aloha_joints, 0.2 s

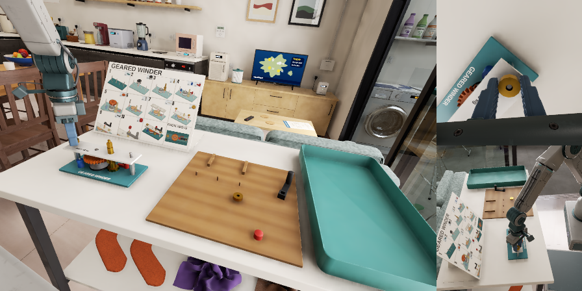R joints -28 32 10 109 -8 40 -104, 451 283 89, 0 0 -100, 55 83 0, 27. Torso joints 525. Camera 100 -329 406, 82 33 -46, 42 -90 10
[-0.490, 0.559, 0.172, 1.904, -0.138, 0.690, -1.813, 0.24, 0.525]

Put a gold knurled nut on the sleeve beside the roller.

[-0.597, 0.552, 0.036, 1.905, -0.025, 0.683, -1.403, 0.14, 0.525]
